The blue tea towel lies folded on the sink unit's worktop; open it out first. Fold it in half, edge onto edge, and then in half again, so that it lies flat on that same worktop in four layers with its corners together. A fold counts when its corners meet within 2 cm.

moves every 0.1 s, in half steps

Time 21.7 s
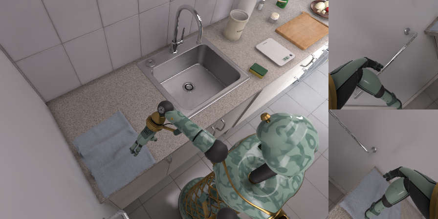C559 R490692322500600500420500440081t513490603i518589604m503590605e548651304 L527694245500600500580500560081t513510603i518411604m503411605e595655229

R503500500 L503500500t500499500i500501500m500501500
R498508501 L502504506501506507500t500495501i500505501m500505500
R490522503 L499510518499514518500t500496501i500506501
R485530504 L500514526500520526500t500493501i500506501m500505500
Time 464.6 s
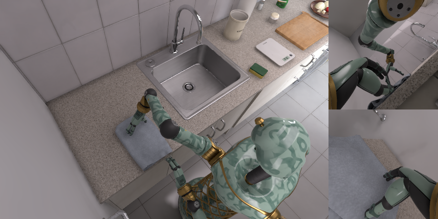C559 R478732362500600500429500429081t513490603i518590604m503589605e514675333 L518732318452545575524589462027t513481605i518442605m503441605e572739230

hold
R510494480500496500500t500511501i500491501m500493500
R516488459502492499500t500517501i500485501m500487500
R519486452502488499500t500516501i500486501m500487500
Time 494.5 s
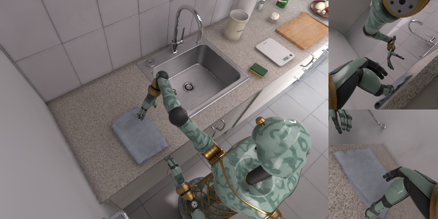C559 R490718376498600502432500427081t513491604i518587605m503588605e522670343 L516729318454551572527586456026t513480605i518442605m503441605e568731228

R446524512508510507500
R447524511506510508500
R451524508506512508500
R452524507506512508500
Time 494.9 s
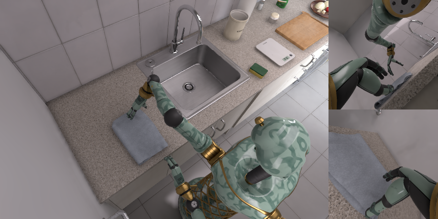C559 R476724379494599508425501433081t513491604i518587605m503588605e518674344 L516729318454552572527586456026t513480605i518442605m503441605e568731228

R454526506507510509500
R460526504509510508500
R468524502508512507500
R478522502
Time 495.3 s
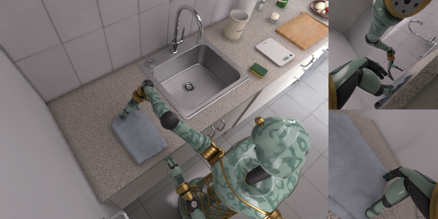C559 R467730380490599514420501439081t513491604i518587605m503588605e515678343 L516729318454552572527586456026t513480605i518442605m503441605e568731228

R488520501
R496518501
R501516502
R503516500
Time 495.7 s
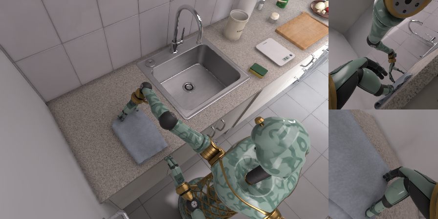C559 R466734380490598514420500439081t513491604i518587605m503588605e514680344 L516729318454552572527586456026t513480605i518442605m503441605e568731228

R503514500
R503508500
hold
hold
R504502499
